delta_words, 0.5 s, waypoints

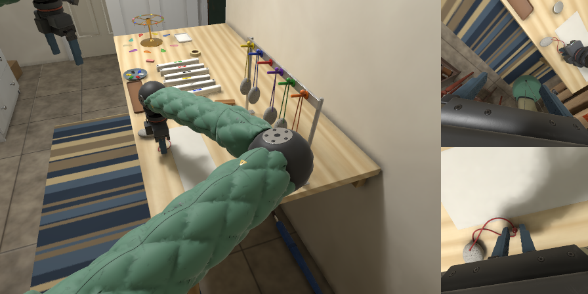R -198 671 754, 0 100 0, 33 0 -95, 22. L -457 370 829, 0 100 0, 81 0 -59, 110. Camera 688, 0 66 75, 100 0 0

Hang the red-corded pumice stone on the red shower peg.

R left 1 down 4 close 22 L right 0 tipaway 0
